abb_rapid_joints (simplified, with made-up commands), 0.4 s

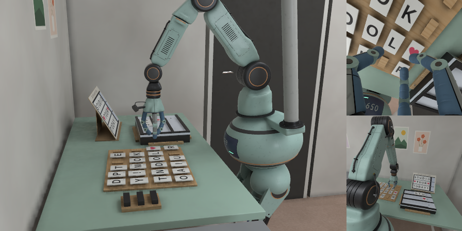R joints 4 24 121 5 28 85, 403 -26 101, 1 3 -100, -6 -100 -3, 42, tips 0 -49 146, 17 9 147, -16 9 147. Torso joints 290. Base. Camera 612 1329 541, -20 -94 -26, -98 21 0
MoveAbsJ [4.5,24.1,120.7,4.8,28.0,84.9], v10, fine, tool0;
g_MoveTo 41.8;
Set_thumb [0.0,-48.7,146.4];
Set_index [16.8,9.2,147.0];
Set_middle [-16.4,9.4,146.6];
Set_torso [290.2];
Set_base [0.0,0.0,0.0];

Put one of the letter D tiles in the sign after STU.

MoveAbsJ [-10.3,25.8,118.8,-2.3,28.3,106.3], v300, fine, tool0;
g_MoveTo 42.1;
Set_index [16.7,9.1,147.1];
Set_middle [-16.6,9.6,146.7];
Set_base [-0.1,0.1,0.0];
